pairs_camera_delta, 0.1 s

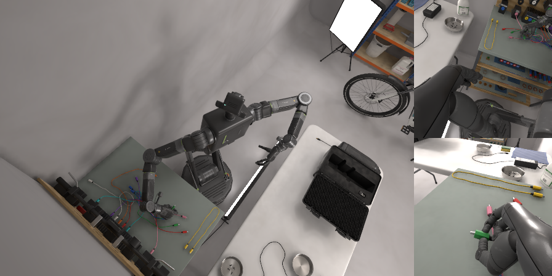R -227 470 1649, 21 6 98, 80 57 -20, 0, tips 17 37 105, 18 59 108, 7 44 64, -10 41 57, -21 41 52. L 351 113 1668, -76 0 65, 21 -95 24, 96, tips 15 12 123, 21 -106 124, 4 -106 125, -13 -107 122, -28 -104 102. Base. Camera 1720, 13 -47 -87

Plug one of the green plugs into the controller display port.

R: position x=-2 y=-7 z=-20 rotation rx=-2.5 ry=+6.2 rz=+8.9 thumb thumb_x=+5 thumb_y=+27 thumb_z=-22 index index_x=+7 index_y=-29 index_z=-24 middle middle_x=+0 middle_y=+1 middle_z=-2 ring ring_x=-1 ring_y=+1 ring_z=-1 little little_x=+0 little_y=+0 little_z=+0 | L: position x=+0 y=+0 z=+0
